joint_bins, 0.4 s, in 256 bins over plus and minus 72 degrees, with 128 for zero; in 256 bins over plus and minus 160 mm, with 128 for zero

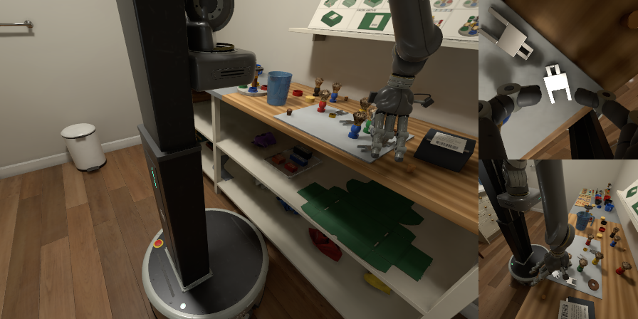R joints 32 45 -7 104 1 36 85, 484 -326 898, 0 0 -100, -76 -65 0, 41, tips 0 -33 158, 30 125 157, 0 31 160, -30 125 157. Torso joints 863. Base. Camera -251 -608 1226, 47 69 -55, 84 -55 3

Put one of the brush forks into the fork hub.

128 134 129 127 131 123 128 67 128 128 128 128 128 128 128 128 128 128 128 128 128 128 128 128
